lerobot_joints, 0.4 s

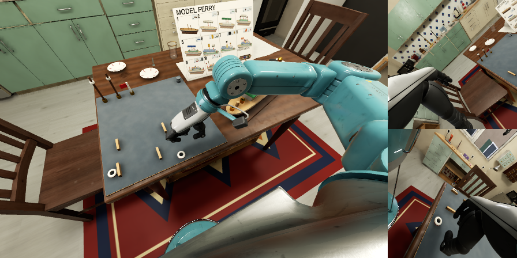R joints 84 55 -72 133 82 -62 -1, 410 -109 74, 1 -1 -100, 24 97 0, 22, tips 16 22 106, 17 73 107, 6 43 74. L joints 143 73 -66 108 97 -113 36, 417 380 400, 0 0 -100, -100 0 0, 96, tips 15 12 123, 21 -106 124, 4 -106 125. Torso joints 160. Base. Head -26 54. Camera 202 -31 441, 53 -25 -81, -43 -90 0
{"right_j1.pos": 84.1, "right_j2.pos": 55.2, "right_j3.pos": -71.6, "right_j4.pos": 133.1, "right_j5.pos": 81.5, "right_j6.pos": -61.8, "right_j7.pos": -1.0, "right_grip.pos": 22, "right_thumb_x.pos": 16.4, "right_thumb_y.pos": 21.6, "right_thumb_z.pos": 106.0, "right_index_x.pos": 16.8, "right_index_y.pos": 72.8, "right_index_z.pos": 107.2, "right_middle_x.pos": 6.2, "right_middle_y.pos": 43.5, "right_middle_z.pos": 74.1, "left_j1.pos": 142.5, "left_j2.pos": 73.2, "left_j3.pos": -66.0, "left_j4.pos": 107.7, "left_j5.pos": 97.5, "left_j6.pos": -112.6, "left_j7.pos": 35.9, "left_grip.pos": 100, "left_thumb_x.pos": 15.2, "left_thumb_y.pos": 12.0, "left_thumb_z.pos": 123.1, "left_index_x.pos": 21.2, "left_index_y.pos": -105.7, "left_index_z.pos": 124.2, "left_middle_x.pos": 4.1, "left_middle_y.pos": -106.2, "left_middle_z.pos": 125.3, "t1.pos": 159.8, "forward.pos": 0.0, "left.pos": 0.0, "turn_left.pos": 0.0, "pan.pos": -25.7, "tilt.pos": 54.4}

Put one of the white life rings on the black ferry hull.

{"right_j1.pos": 78.7, "right_j2.pos": 49.4, "right_j3.pos": -75.9, "right_j4.pos": 130.2, "right_j5.pos": 74.5, "right_j6.pos": -58.6, "right_j7.pos": -3.8, "right_grip.pos": 23, "right_thumb_x.pos": 16.4, "right_thumb_y.pos": 20.9, "right_thumb_z.pos": 106.0, "right_index_x.pos": 16.8, "right_index_y.pos": 72.4, "right_index_z.pos": 107.0, "right_middle_x.pos": 6.1, "right_middle_y.pos": 43.5, "right_middle_z.pos": 73.9, "left_j1.pos": 142.5, "left_j2.pos": 73.2, "left_j3.pos": -66.1, "left_j4.pos": 107.6, "left_j5.pos": 97.5, "left_j6.pos": -112.6, "left_j7.pos": 35.9, "left_grip.pos": 100, "left_thumb_x.pos": 15.2, "left_thumb_y.pos": 12.0, "left_thumb_z.pos": 123.1, "left_index_x.pos": 21.2, "left_index_y.pos": -105.7, "left_index_z.pos": 124.2, "left_middle_x.pos": 4.1, "left_middle_y.pos": -106.2, "left_middle_z.pos": 125.3, "t1.pos": 159.7, "forward.pos": 0.1, "left.pos": 0.2, "turn_left.pos": 0.0, "pan.pos": -25.6, "tilt.pos": 54.4}
